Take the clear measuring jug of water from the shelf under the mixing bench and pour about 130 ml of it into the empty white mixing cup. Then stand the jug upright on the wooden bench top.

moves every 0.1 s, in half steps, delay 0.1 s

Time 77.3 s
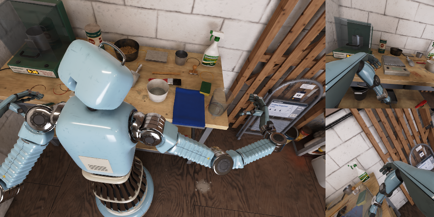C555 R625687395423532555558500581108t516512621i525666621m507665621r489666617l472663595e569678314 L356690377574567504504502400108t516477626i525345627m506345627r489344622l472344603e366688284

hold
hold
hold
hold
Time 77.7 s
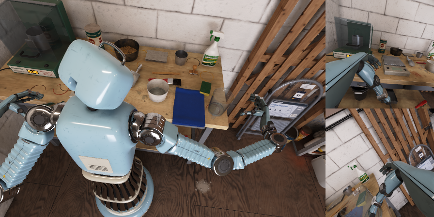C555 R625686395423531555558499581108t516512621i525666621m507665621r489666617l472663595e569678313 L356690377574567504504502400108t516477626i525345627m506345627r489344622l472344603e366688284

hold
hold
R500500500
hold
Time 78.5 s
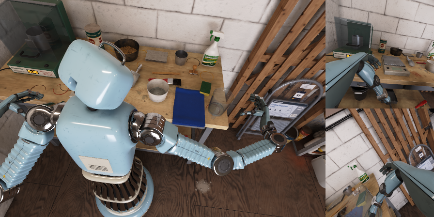C555 R625686395423531555558499581108t516512621i525666621m507665621r489666617l472663595e569678314 L356690377574567504504502400108t516477626i525345627m506345627r489344622l472344603e366688284

hold
hold
hold
hold
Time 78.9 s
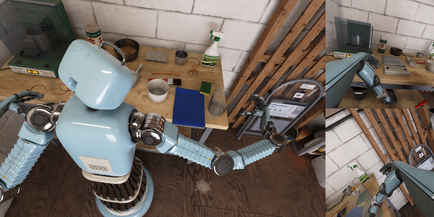C555 R625686395423531555558499581108t516512621i525666621m507665621r489666617l472663595e569678314 L356690377574567504504502400108t516477626i525345627m506345627r489344622l472344603e366688284

hold
hold
hold
hold
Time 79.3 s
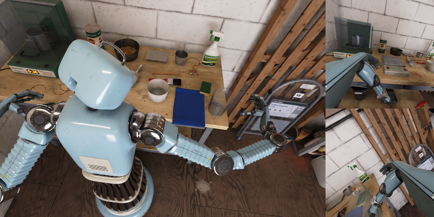C555 R625686395423531555558499581108t516512621i525666621m507665621r489666617l472663595e569678314 L356690377574567504504502400108t516477626i525345627m506345627r489344622l472344603e366688284

hold
hold
hold
hold
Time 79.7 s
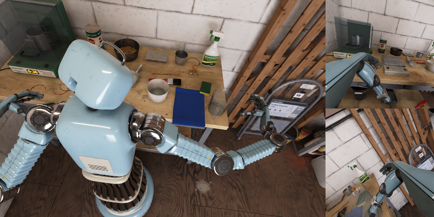C555 R625686395423531555558499581108t516512621i525666621m507665621r489666617l472663595e569678314 L356690377574567504504502400108t516477626i525345627m506345627r489344622l472344603e366688284

hold
hold
hold
hold
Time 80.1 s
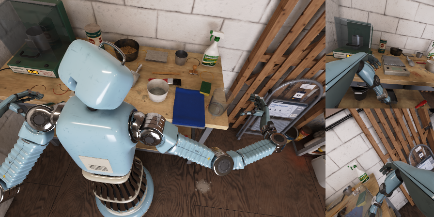C555 R625686395423531555558499581108t516512621i525666621m507665621r489666617l472663595e569678314 L356690377574567504504502400108t516477626i525345627m506345627r489344622l472344603e366688284

hold
hold
hold
hold
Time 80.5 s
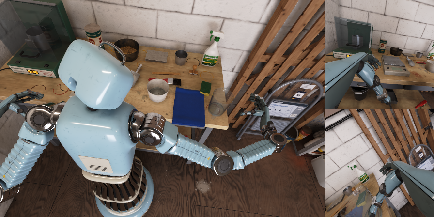C555 R625686395423531555558499581108t516512621i525666621m507665621r489666617l472663595e569678314 L356690377574567504504502400108t516477626i525345627m506345627r489344622l472344603e366688284

hold
hold
hold
hold
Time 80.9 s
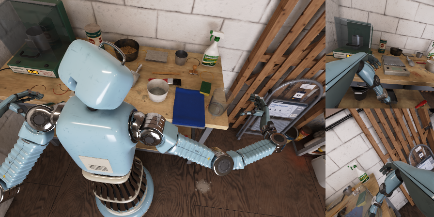C555 R625686395423531555558499581108t516512621i525666621m507665621r489666617l472663595e569678314 L356690377574567504504502400108t516477626i525345627m506345627r489344622l472344603e366688284

hold
hold
hold
hold
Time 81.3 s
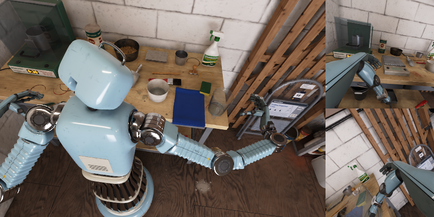C555 R625686395423531555558499581108t516512621i525666621m507665621r489666617l472663595e569678314 L356690377574567504504502400108t516477626i525345627m506345627r489344622l472344603e366688284

hold
hold
hold
hold
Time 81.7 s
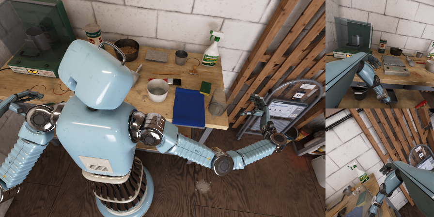C555 R625686395423531555558499581108t516512621i525666621m507665621r489666617l472663595e569678314 L356690377574567504504502400108t516477626i525345627m506345627r489344622l472344603e366688284

hold
hold
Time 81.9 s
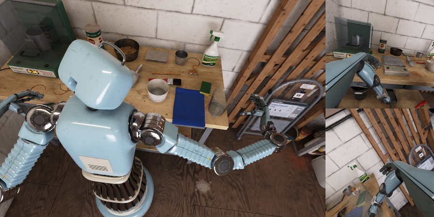C555 R625686395423531555558499581108t516512621i525666621m507665621r489666617l472663595e569678314 L356690377574567504504502400108t516477626i525345627m506345627r489344622l472344603e366688284

hold
hold
hold
hold
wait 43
done
